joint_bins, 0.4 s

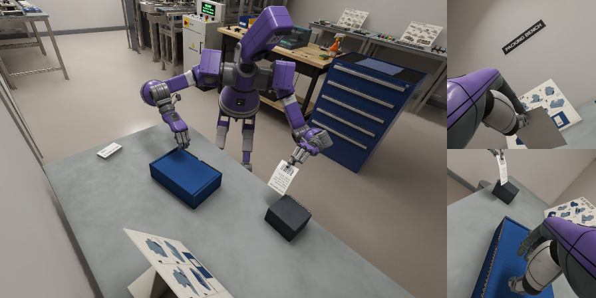R joints 79 62 -27 108 87 -71 -13, 534 -245 139, 11 10 -99, 69 71 15, 36, tips 15 21 124, 21 73 125, 4 72 125, -13 73 121. L joints 60 30 0 100 84 -46 -37, 637 187 182, 61 -55 -57, -46 34 -82, 0, tips 15 -42 123, 17 -51 125, 7 -45 63, -10 -42 56. Torso joints 322. Base. Camera 1268 -64 739, -77 0 -63, -8 99 10

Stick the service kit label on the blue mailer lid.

184 105 113 43 141 63 59 96 128 128 128 128 128 128 128 128 128 128 128 128 127 92 102 165 26 134 207 0 128 128 128 128 128 128 128 128 128 128 128 128 128 128 128 128
